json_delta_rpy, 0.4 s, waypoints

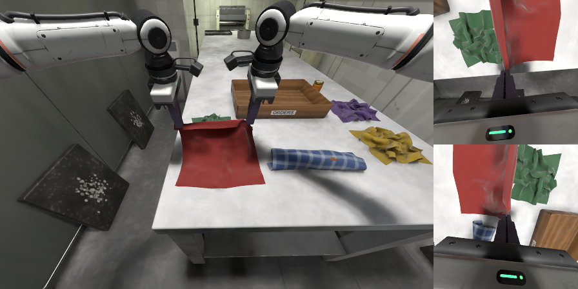R 559 -115 142, 17 0 -98, 98 1 17, 2. L 555 129 130, 18 0 -98, -98 0 -18, 2. Base. Head 0 45. Camera 151 0 430, 71 0 -71, 0 -100 0

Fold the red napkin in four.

{"right": {"position": {"x": -0.2, "y": -2.0, "z": -16.3}, "rotation": {"roll": 0.0, "pitch": -0.1, "yaw": 0.0}, "grip": 0.00}, "left": {"position": {"x": -0.1, "y": -1.4, "z": -16.4}, "grip": 0.00}, "head": {"pan": -0.1, "tilt": 0.0}}
